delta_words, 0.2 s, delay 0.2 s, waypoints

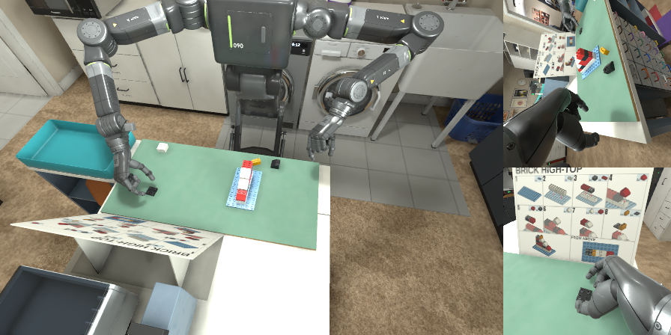R -366 724 446, 57 81 -17, -28 0 -96, 30, tips 15 16 125, 15 78 125, 7 44 74, -10 41 66, -22 39 59. L 230 671 528, 16 86 -49, 95 0 32, 31, tips 15 -15 125, 15 -79 125, 6 -43 74, -10 -40 66, -22 -39 60. Base. Camera 781, -1 81 58, 100 1 0

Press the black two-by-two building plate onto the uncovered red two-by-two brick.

R down 26 away 1 tipaway 0 close 8t500502500i500498500m500500500r500500501l500500500 L right 0 tipaway 0 open 1t499501500i500501500m500500500r500499499l500500499 B500501500
